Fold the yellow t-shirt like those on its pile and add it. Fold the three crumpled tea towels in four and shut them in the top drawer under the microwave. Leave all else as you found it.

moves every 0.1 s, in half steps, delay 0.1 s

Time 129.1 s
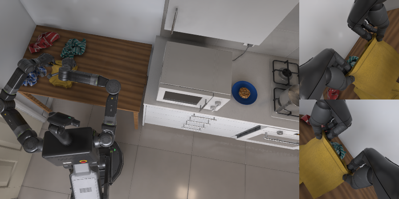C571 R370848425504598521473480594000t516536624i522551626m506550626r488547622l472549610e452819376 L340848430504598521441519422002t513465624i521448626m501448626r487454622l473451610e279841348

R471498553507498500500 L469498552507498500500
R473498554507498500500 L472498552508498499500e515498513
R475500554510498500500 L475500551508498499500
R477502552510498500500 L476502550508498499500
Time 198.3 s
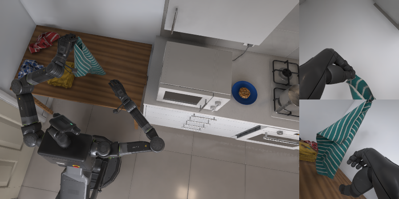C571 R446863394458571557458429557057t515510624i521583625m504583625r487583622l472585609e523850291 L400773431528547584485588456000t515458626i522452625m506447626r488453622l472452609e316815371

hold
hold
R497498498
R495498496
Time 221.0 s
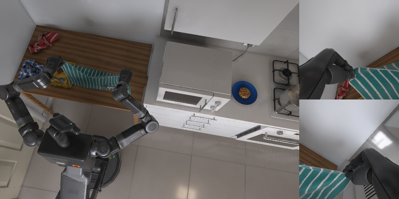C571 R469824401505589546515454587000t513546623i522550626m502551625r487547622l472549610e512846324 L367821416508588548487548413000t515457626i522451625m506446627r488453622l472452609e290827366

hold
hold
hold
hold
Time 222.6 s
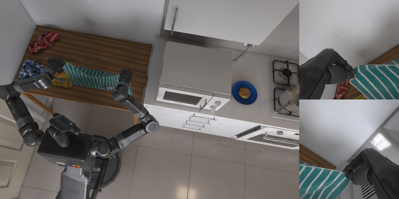C571 R470823400507588547513453587000t513547623i522550626m502551626r487547622l472549610e512845324 L367823416507588547487547413000t515457626i522451625m506446627r488453622l472452609e290828366

hold
hold
hold
hold
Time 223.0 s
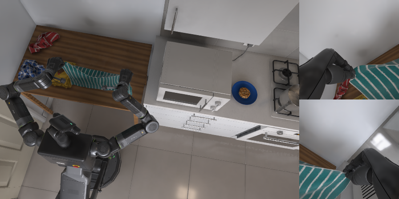C571 R470823400507588547513453587000t513547623i522550626m502551626r487547622l472549610e512845324 L367823416507588547487547413000t515457626i522451625m506446627r488453622l472452609e290828366

hold
hold
hold
hold
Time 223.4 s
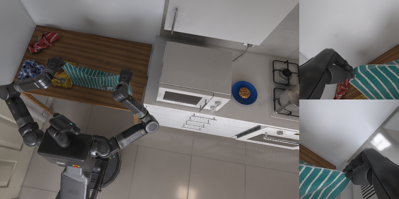C571 R470823400507588547513453587000t513547623i522550626m502551626r487547622l472549610e512845324 L367823416507588547487547413000t515457626i522451625m506446627r488453622l472452609e290828366

hold
hold
hold
hold
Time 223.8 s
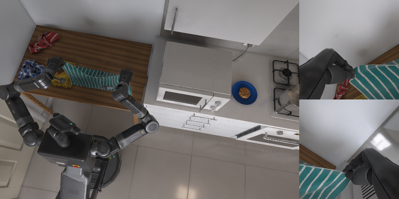C571 R470823400507588547513453587000t513547623i522550626m502551626r487547622l472549610e512845324 L367823416507588547487547413000t515457626i522451625m506446627r488453622l472452609e290828366

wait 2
R501504486498500499500 L495504486498500499500
R502510474 L492510474497500500500
R501514461497500500500 L489516465497500500500
R500516456494500501500 L488518459497500500500e483500490
R501518454 L486520458494500501500
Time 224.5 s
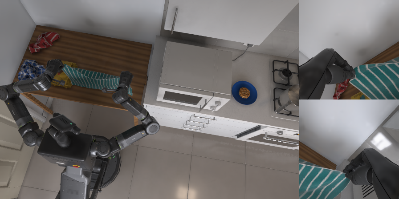C571 R470825396507589546513454588000t513547623i522550626m502551626r487547622l472549610e514846321 L366825412507589545487546412000t515457626i522451625m506446627r488453622l472452609e288829366

R502518457496500499500 L486518458494500501500
R501518461494500501500 L488518462
R501514468 L491512469497500500500
R500506480 L494506481497500500500
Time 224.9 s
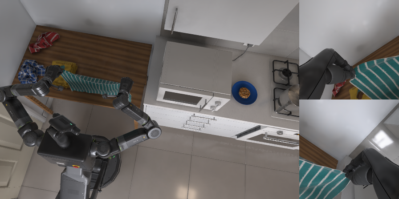C571 R471829387507590543513457589000t513547623i522550626m502551626r487547622l472549610e517847315 L364829403507590543487544411000t515457626i522451625m506446627r488453622l472452609e285829363

R499500492
hold
hold
L498498499
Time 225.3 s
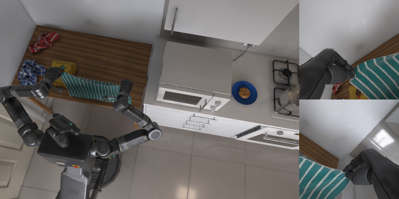C571 R471830385506591542514458590000t513547623i522550626m502551626r487547622l472549610e518847313 L363830401506591542487542410000t515457626i522451625m506446627r488453622l472452609e284830363

hold
hold
hold
hold
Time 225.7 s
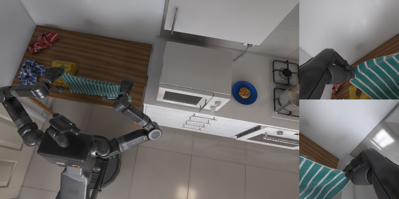C571 R471830385506591542514458590000t513547623i522550626m502551626r487547622l472549610e518847313 L363830401506591542486542410000t515457626i522451625m506446627r488453622l472452609e284830363

hold
hold
hold
hold
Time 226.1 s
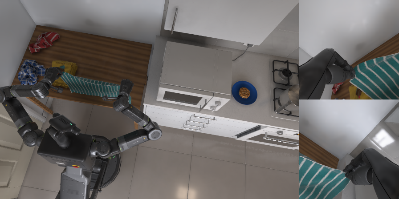C571 R471830385506591542514458590000t513547623i522550626m502551626r487547622l472549610e518847313 L363830401506591542486542410000t515457626i522451625m506446627r488453622l472452609e284830363

hold
hold
hold
hold
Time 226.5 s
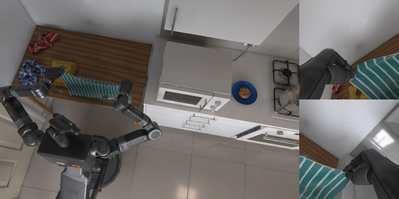C571 R471830385506591542514458590000t513547623i522550626m502551626r487547622l472549610e518847313 L363830401506591542486542410000t515457626i522451625m506446627r488453622l472452609e284830363

hold
hold
hold
hold
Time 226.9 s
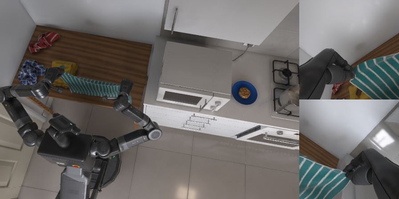C571 R471830385506591542514458590000t513547623i522550626m502551626r487547622l472549610e518847313 L363830401506591542486542410000t515457626i522451625m506446627r488453622l472452609e284830363

hold
hold
hold
hold
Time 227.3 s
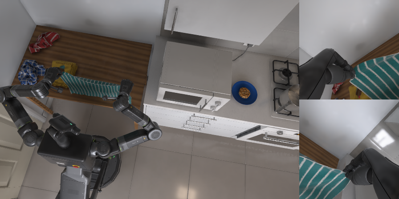C571 R471830385506591542514458590000t513547623i522550626m502551626r487547622l472549610e518847313 L363830401506591542486542410000t515457626i522451625m506446627r488453622l472452609e284830363

hold
hold
hold
hold
